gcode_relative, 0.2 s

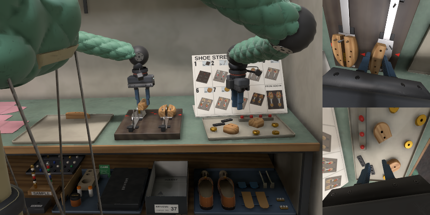R 852 -376 92, 0 0 -100, -77 -64 0, 33. L 802 31 94, 0 -4 -100, -22 98 -3, 33. Base. Camera -509 -623 507, 88 38 -29, 38 -92 -5

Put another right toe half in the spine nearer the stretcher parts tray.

T2 G91 G1 X-0.4 Y0.0 Z-9.9 A0.0 B0.0 C0.0 S0.0
